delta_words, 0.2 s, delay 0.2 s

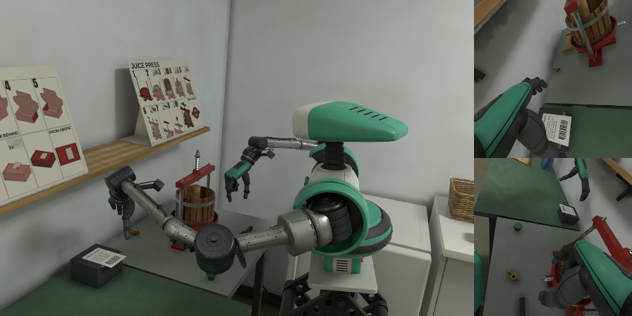R 44 575 1440, 7 99 -8, -82 1 -57, 36, tips 15 11 125, 15 81 125, 6 44 74, -10 40 66, -21 39 60. L -291 579 1146, 0 100 2, 22 2 -98, 96, tips 15 31 112, 21 -124 112, 4 -125 113, -13 -125 109, -30 -121 89. Base. Camera 775, 2 28 96, 100 -7 0

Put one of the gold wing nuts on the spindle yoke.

R right 17 down 93 near 49 tipaway 3 ccw 21 tipleft 4 close 1t500502500i500501500r500500500l501500500 L right 0t500500500i500500500m500500501r500500500l500501500 B500500500
